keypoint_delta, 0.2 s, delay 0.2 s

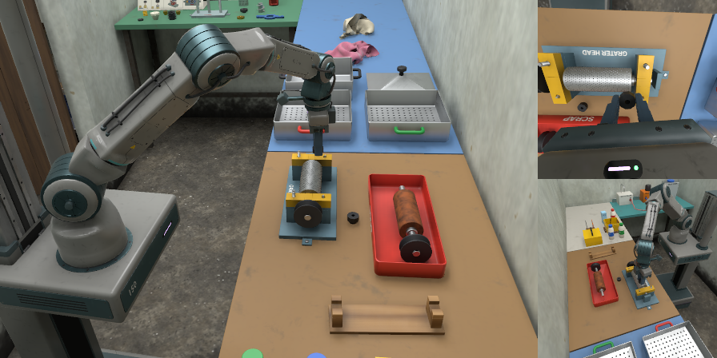R 95 664 1140, 1 100 1, 0 -1 100, 28. Camera 1647, -3 55 83, 100 5 0

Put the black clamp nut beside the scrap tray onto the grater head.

R459505534513499533485500467
